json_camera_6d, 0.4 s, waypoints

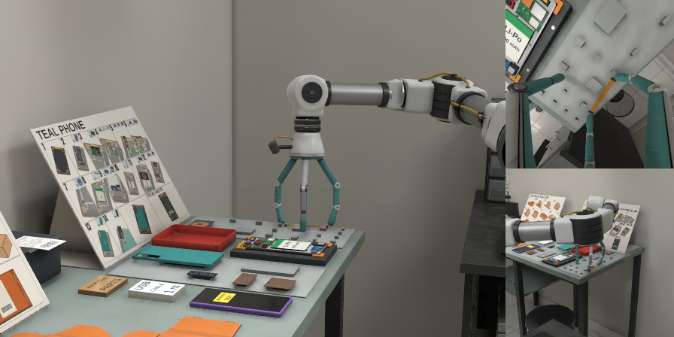R 119 121 1764, -1 100 9, 13 -8 99, 114, tips 0 -64 200, 55 32 200, -55 32 200. Base. Camera 476, 0 -98 -19
{"arm": {"position": [0.119, 0.121, 1.764], "rotation": [-0.991, -0.026, 0.132, 0.134, -0.083, 0.987], "gripper": 0.114, "thumb": [0.000, -0.064, 0.200], "index": [0.055, 0.032, 0.200], "middle": [-0.055, 0.032, 0.200]}, "base": [0.000, 0.000, 0.000]}

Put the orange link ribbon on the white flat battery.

{"arm": {"position": [0.119, 0.125, 1.765], "rotation": [-0.991, -0.027, 0.132, 0.134, -0.083, 0.987], "gripper": 0.110, "thumb": [0.000, -0.061, 0.200], "index": [0.052, 0.030, 0.200], "middle": [-0.052, 0.030, 0.200]}, "base": [0.000, 0.000, 0.000]}
